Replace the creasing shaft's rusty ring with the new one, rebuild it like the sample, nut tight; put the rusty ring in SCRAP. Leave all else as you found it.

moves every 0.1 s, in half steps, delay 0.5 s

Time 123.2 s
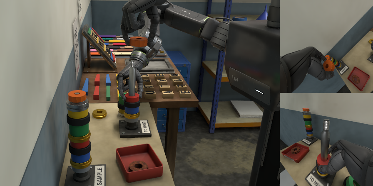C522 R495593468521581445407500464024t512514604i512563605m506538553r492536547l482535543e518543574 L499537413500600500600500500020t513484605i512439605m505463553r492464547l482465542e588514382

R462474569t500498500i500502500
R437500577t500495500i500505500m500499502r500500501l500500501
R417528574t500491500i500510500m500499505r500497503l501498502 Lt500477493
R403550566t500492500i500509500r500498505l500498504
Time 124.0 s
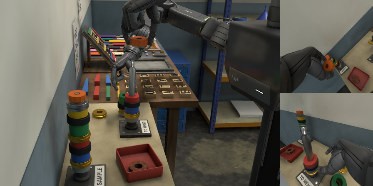C522 R487590479521581445407500464031t512509604i512568605m506538554r492536548l482535543e523543582 L499537414500600499600500500020t513484605i512439605m505463553r492464547l482465542e588514382

R480578515m500500501
R495550505r500500502l500500501
Lt502478494
Rr500500502
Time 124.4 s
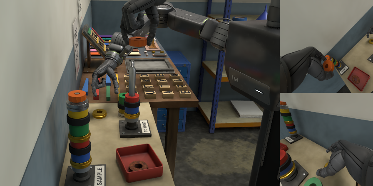C522 R471601489522581445407500464041t512503604i513576605m506537560r492534551l482533546e524549584 L499537413500600500600500500020t512483604i512439605m505463553r492464547l482465542e588514382

Rl501499501
hold
hold
R502516499t500506500i500496500
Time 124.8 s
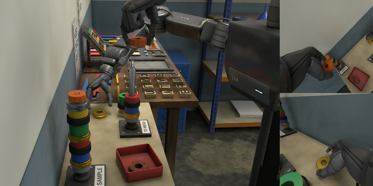C522 R467614492521581445407500464041t512502604i513576605m506537562r492534554l482534549e521554582 L499537413500600499600500500020t512483604i512439605m505463553r492464547l482465542e588514382

R504532499
R504536499i500496500e493524494
R504530499t500504500i500496500e497522497
Rt500504500i500496500e497516497
Ri500496500
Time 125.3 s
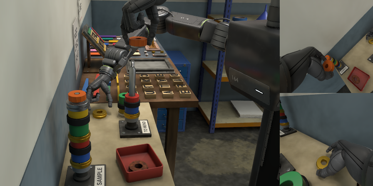C522 R467614492521581445407500464041t512502604i513576605m506537562r492534555l482533550e521554581 L499537413500600499600500500020t512483604i512439605m505463553r492464547l482465542e588514382

Rt501504500i500495500
Rt501500500i500499500
Rt501508499i501492499r500500499l500500499
Rt501516498i502484498m500500497r500500498l500500498
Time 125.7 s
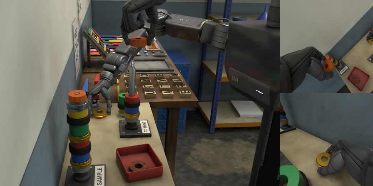C522 R467620491521581445407500464032t512509604i513571605m506537562r492534555l482533550e520557581 L499537413500600499600500500020t512483604i512439605m505463553r492464547l482465542e588514382

Rt501522496i502479496 Lt503478494
R502492499r500500497l501500498
R502474499t501523496i501478496m500500497l501500498
R502448500r500500498
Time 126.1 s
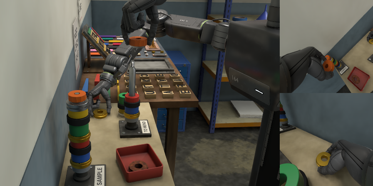C522 R467620491521581445407500464030t513510604i513568606m506537562r492534555l482533550e520557581 L499537413500600499600500500020t512483604i512439605m505463553r492464547l482465542e588514382

R502416500m500500497r500500498l500500498
R504392499i503478495m500500497r500500498l500500498
R505376497
R507372498m500500498r500500498l500500498
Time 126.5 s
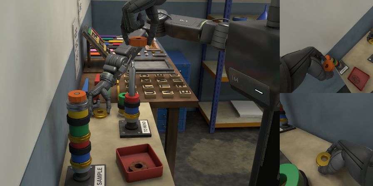C522 R467620491521581445407500464027t512512604i513567605m506537559r492533553l483533548e520557581 L499537413500600499600500500020t513483604i512439605m505463553r492464547l482465542e588514382

R517374492e513462507
R531380485m500501498r500501498l500501499
R548386475
R562392468
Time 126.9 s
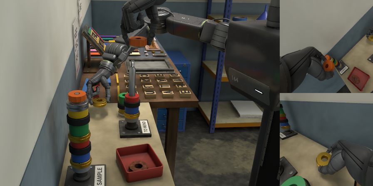C522 R467606491521581445407500464027t512512604i512567606m506537555r492533550l482533545e522555583 L499537413500600499600500500020t513483604i512439605m505463553r492464547l482465542e588514382

R569398464
R572402463
R574404461r499501499l500501499
R573408457e501450482
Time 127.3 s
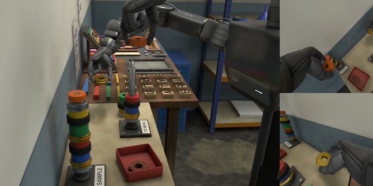C522 R470586490521581445407500464027t512512604i513567605m506537553r492534548l482534544e525549585 L499537413500600499600500500020t513483604i512439605m505463553r492464547l482465542e588514382

R573424442e492446467
R567446431e487444455
R553474429
R538492440t503523495r500501500
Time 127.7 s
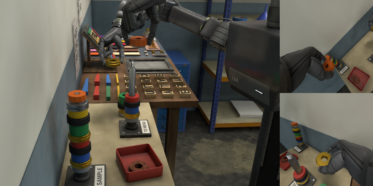C522 R480569484521581445407500464028t512512604i513567605m506538553r492534548l482534544e526543585 L499537413500600499600500500020t513483604i512439605m505463553r492464547l482465542e588514382

R521500460498500500500
hold
hold
R504498501
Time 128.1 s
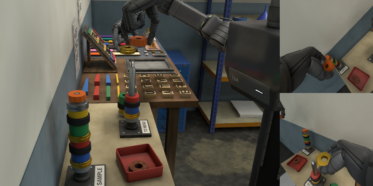C522 R492557474521581445407500464028t512512604i513567605m506538553r491535547l482535543e525535580 L499537413500600499600500500020t513483604i512439605m505463553r492464547l482465542e588514382

hold
hold
hold
hold
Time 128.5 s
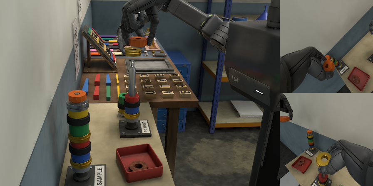C522 R495557468521581445407500464028t512512604i513567605m506538553r491536547l482535543e523531574 L499537413500600500600500500020t513483604i512439605m505463553r492464547l482465542e588514382

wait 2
R503520503
R501542502
R501562502
R501570502
R502586500e488526499
R504598501
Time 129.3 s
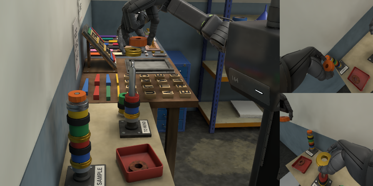C522 R495557468521581445407500464028t512512604i513567605m506538553r491536547l482535543e523531575 L499537413500600500600500500020t513483604i512439605m505463553r492464547l482465542e588514382

R504602501
R503594503
R503572503
R503552503
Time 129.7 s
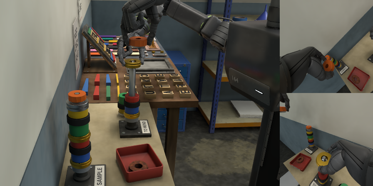C522 R495568468521581445407500464028t512512604i513567605m506538553r491536547l482535543e522534575 L499537413500600500600500500020t513483604i512439605m505463553r492464547l482465542e588514382

R504528501
hold
hold
hold
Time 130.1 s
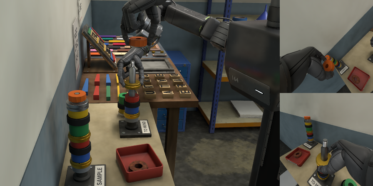C522 R495584468521581445407500464027t513512604i513567605m506538553r491536547l482535543e519540575 L499537413500600500600500500020t513483604i512439605m505463553r492464547l482465542e588514382

R502500500t501516497i501483497
R501502504t500505500i500494500
R496504524t500499500i500501500
R489506549t500499500i500501500
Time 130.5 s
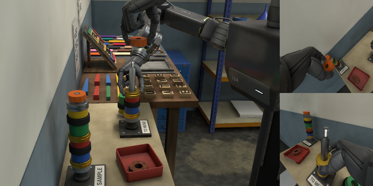C522 R495589468521581445407500464027t513513604i513567605m506538553r491536547l482535543e518544575 L499537413500600500600500500020t513483604i512439605m505463553r492464547l482465542e588514382

R481512582t499498500i500501500e545518565
R477514604t499497500i500502500
R476520609t499493500i500506500m500499504r500499503l500499501
R476524601i499504500m500500505l500498504
R483532574t500496500i500502500m500500505r500497504l500499503
R490538545t500499500m500500505r500499505 Lt500478494
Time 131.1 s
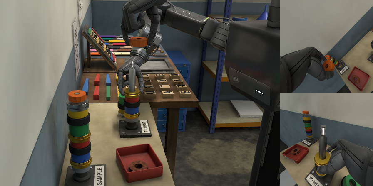C522 R494590470521581445407500464030t514511604i513570606m506538553r491536547l482535543e520545577 L499537413500600500600500500020t513483604i512439605m505463553r492464547l482465542e588514382

R497530520m500499504l501499503
Rm500499504
R501504502r500500502
R502500500l500500502
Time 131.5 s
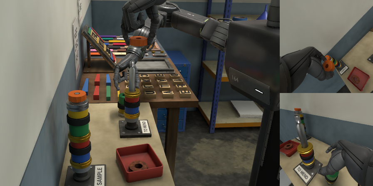C522 R490593488521581445407500464036t513506605i513574606m506537556r492535549l482534544e530550591 L499537414500600499600500500020t513483604i512439605m505463553r492464547l482465542e588514382

Rr500500501
hold
R502510499t500505500i500496500
R504530499
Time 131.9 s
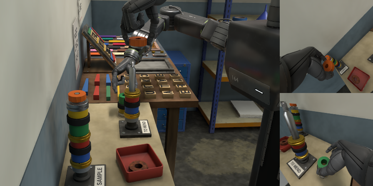C522 R489599494521581445407500464037t513505605i513574606m506537561r492534554l482533548e534554594 L499537413500600500600500500020t512483604i512439605m505463553r492464547l482465542e588514382

R504540499
R504538499t500504500i500496500
R504526499t500504500i500496500
R502512499i500496500
Rt500504500i500499500 Lt502478494
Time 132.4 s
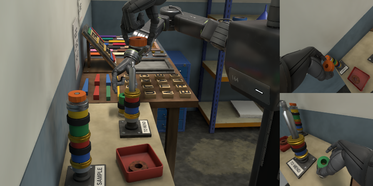C522 R489599494521581445407500464036t513506605i513573606m506536562r492534555l482533550e534554594 L499537413500600499600500500020t512483604i512439605m505463553r492464547l482465542e588514382

Rt500504500i500501500
hold
Ri500495499
Rt500511498i501486498m500500498r500501498l500500499
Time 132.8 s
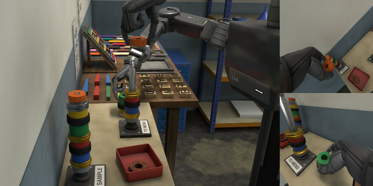C522 R489605494521581445407500464028t513511605i513568606m506536562r492534555l482533550e533555593 L499537413500600499600500500020t512483604i512439605m505463553r492464547l482465542e588514382

Rt501519496i502479496m500500497r500500497l501500498
R502486500t501521495i502479496
R502462499t501522495i502479495m500500497r500500498l501501498
R503430495m500500497r500500498l501500498
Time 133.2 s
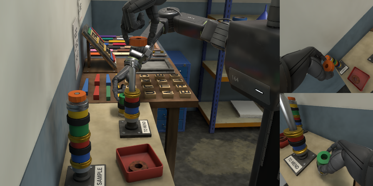C522 R489606494521581445407500464025t513514605i513568606m506536562r492534555l482533550e533555593 L499537413500600499600500500020t512483604i512439605m505463553r492464547l482465542e588514382

R505402489i502479495r500500498
R507382479t503522495m500500497r500500498l500500498
R508376467 Lt503478494
R510376459m500500498r500500498l500500498
R510378455
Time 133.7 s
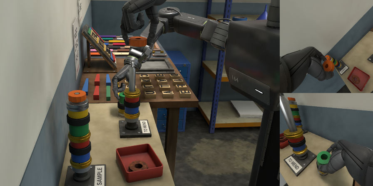C522 R489604494521581445407500464022t512515604i513564605m506537559r492534553l483533548e533555594 L499537413500600499600500500020t512483604i512439605m505463553r492464547l482465542e588514382

R510378453m500501498r500501498l500501498
R511378451e477434455
R514392444500500500500
R522414431
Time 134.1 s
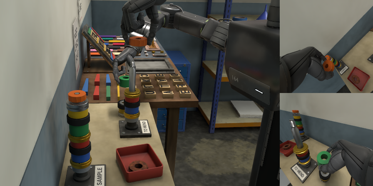C522 R489587491521581445407500464022t512515605i513564605m506537555r492534550l482533545e533551593 L499537413500600499600500500020t512483604i512439605m505463553r492464547l482465542e588514382

R528446425r500501499l500501499
R529476429
R522496446
R514502471
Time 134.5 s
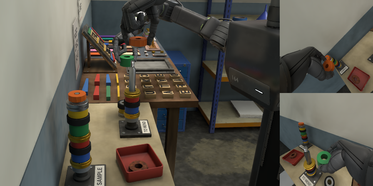C522 R490566483521581445407500464023t513515605i513564605m506537553r492534548l482534544e528542587 L499537413500600499600500500020t513483604i512439605m505463553r492464547l482465542e588514382

hold
hold
hold
hold
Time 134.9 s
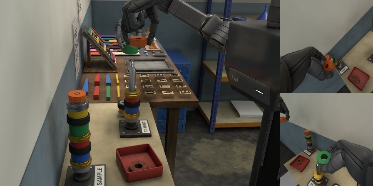C522 R494555472521581446407500464023t513515605i513564605m506538553r492535548l482535543e524532577 L499537413500600499600500500020t513483604i512439605m505463553r492464547l482465542e588514382

R502516500
R503536503
R503554503e495516505
R503564503e493518502
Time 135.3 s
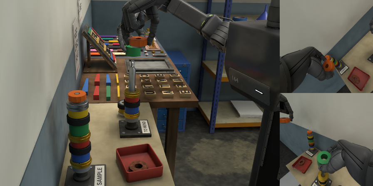C522 R495556468521581445407500464023t513515605i513564605m506538553r492535547l482535542e523531574 L499537413500600500600500500020t513483604i512439605m505463553r492464547l482465542e588514382

R501576502e491522502
R502586500
R504588501
R504580501
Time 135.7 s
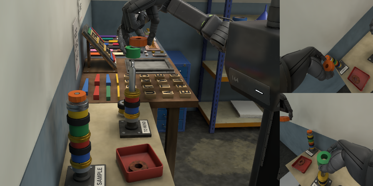C522 R495558468521581445407500464023t513515605i513564605m506538553r492535547l482535542e522532575 L499537413500600500600500500020t513483604i512439605m505463553r492464547l482465542e588514382

R504562501
R504544501
R504524501
hold
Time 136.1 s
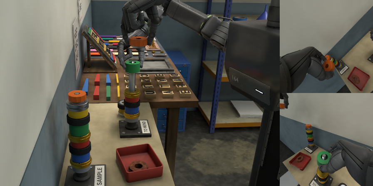C522 R495570468521581445407500464023t513516605i513565605m506538553r492535547l482535542e521535575 L499537413500600500600500500020t513483604i512439605m505463553r492464547l482465542e588514382

hold
hold
hold
R502500500t501511498i500489498 Lt500478494
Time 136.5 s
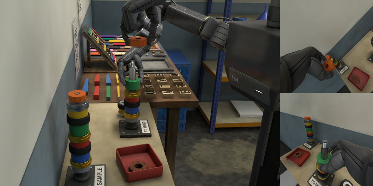C522 R495582468521581445407500464023t513516605i513565605m506538553r492535547l482535542e519540575 L499537413500600500600500500020t513483604i512439605m505463553r492464547l482465542e588514382

R501502504t500499500i500499500
R497506520i500501500
R491512541t500498500i501501500
R484522568t499498500i500501500
R479530588t500497500i500502500e546532563
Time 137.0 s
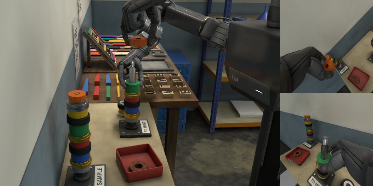C522 R495584468521581445407500464023t513516605i513565605m506538553r492535547l482535542e519541575 L499537413500600500600500500020t513483604i512439605m505463553r492464547l482465542e588514382

R477538597t500491500i500508500m500499504r500498502l500499501
R477546595t499489500i499509500m500500505r500499505l500498504
R481562580m500500506r500500504
R486576561m500500505r500500503l501499505
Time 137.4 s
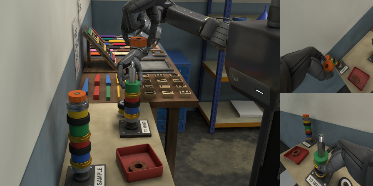C522 R494585472521581445407500464025t514514605i514567605m506538553r492535547l482535542e520542578 L499537413500600500600500500020t512483604i512439605m505463553r492464547l482465542e588514382

R493574535t500499500m500499504r500500502
R498562516m500499503l500500503
R501538504r500500502
hold
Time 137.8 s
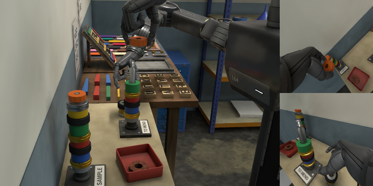C522 R490592487521581445407500464038t513505605i513574606m506537557r492534550l482533545e529549589 L499537413500600500600500500020t512483604i512439605m505463553r492464547l482465542e588514382

Rr500500502
hold
Rl501500501
hold
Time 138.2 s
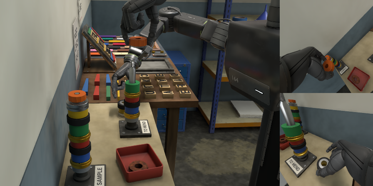C522 R489604494521581445407500464041t513502605i513576605m506536562r492534553l482533549e533555593 L499537413500600499600500500020t512483604i512439605m505463553r492464547l482465542e588514382

R502508499t500503500i500496500
R502526499
R502536499i500496500 Lt502478494
R502534499t500502500i500496500
R504522501t500502500i500496500
R504510501t500502500i500496500
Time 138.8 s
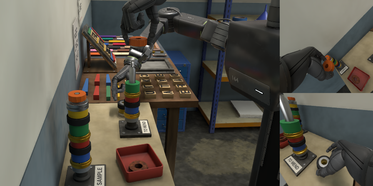C522 R489605494521581445407500464041t513503605i513576605m506536562r492534555l482533550e533555593 L499537413500600499600500500020t512483604i512439605m505463553r492464547l482465542e588514382

Rt500502500i500495500
R502498499t500503500i500495500
Ri500495500
Rt500500499i500499500
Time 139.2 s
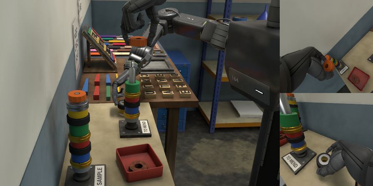C522 R489610493521581445407500464036t513505605i513572605m506536562r492534555l482533550e532557592 L499537413500600499600500500020t512483604i512439605m505463553r492464547l482465542e588514382

Rt500508500i501492499m500500499r500500499l500500499
Rt501517498i502484497m500500498r500500497l500500498
R502484500t501522497i502479495m500500497
R502458500m500500497l501500498
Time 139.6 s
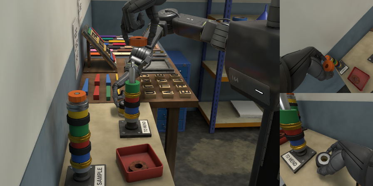C522 R489612493521581445407500464031t513507605i513567606m506536562r492534555l482533550e532557592 L499537413500600499600500500020t512483604i512439605m505463553r492464547l482465542e588514382

R502424500t501523496i502478495m500500497r500500498l501500498
R502392499t502523496m500500497r500500498
R503372497r499500498l500500498
R503364495500498500500t502522496m500500497r499500498l500500498
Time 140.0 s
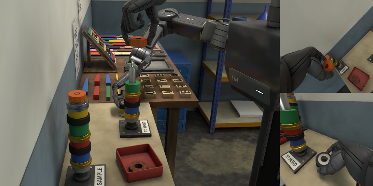C522 R489612493521581445407500464029t513509605i513565605m506536561r492534554l482533549e531557592 L499537413500600499600500500020t512483604i512439605m505463553r492464547l482465542e588514382

R506364485
R508366469m500500498r500501498l500500498
R511370451
R514376438m500501499r500501498e465430450
